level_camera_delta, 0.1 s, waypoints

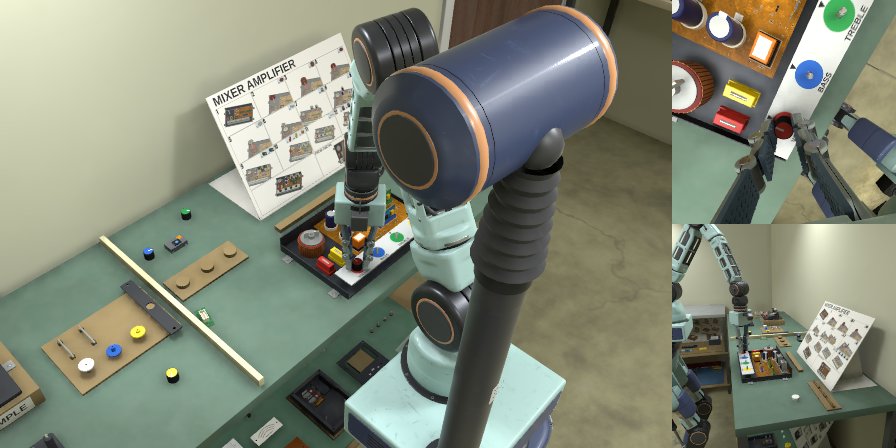R 51 995 961, -1 100 0, 100 1 -7, 21. Base. Camera 1904, 0 68 73, 100 -1 0

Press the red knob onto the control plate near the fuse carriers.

R500500500499501499510 B500501500
